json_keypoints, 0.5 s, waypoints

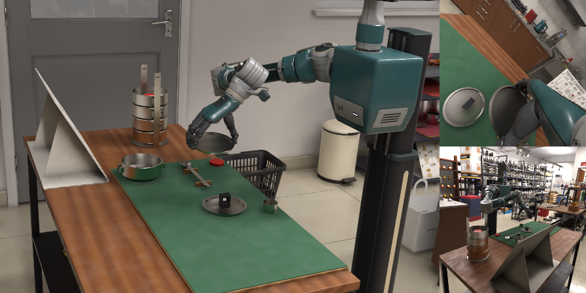R 468 -94 175, 1 -9 -100, 100 7 1, 96, tips 15 -17 120, 21 115 118, 3 115 119, -13 113 117, -28 109 99. Base. Camera 1129 1317 737, -41 -85 -34, -91 41 5
{"arm": {"points": [466.4, -83.0, 294.1, 410.1, -97.4, 174.2, 525.8, -89.8, 175.0], "thumb": [15.0, -16.9, 119.6], "index": [21.2, 114.7, 118.1], "middle": [3.3, 115.3, 119.4], "ring": [-12.5, 113.2, 117.5], "little": [-28.1, 109.2, 98.8]}, "base": [0.0, 0.0, 0.000]}

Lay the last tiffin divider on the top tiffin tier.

{"arm": {"points": [468.9, -204.9, 345.1, 412.7, -213.8, 224.6, 528.7, -212.2, 226.2], "thumb": [14.0, -1.9, 123.6], "index": [20.2, 103.7, 122.1], "middle": [4.3, 108.2, 121.4], "ring": [-12.4, 111.9, 117.9]}, "base": [0.0, -0.1, 0.000]}
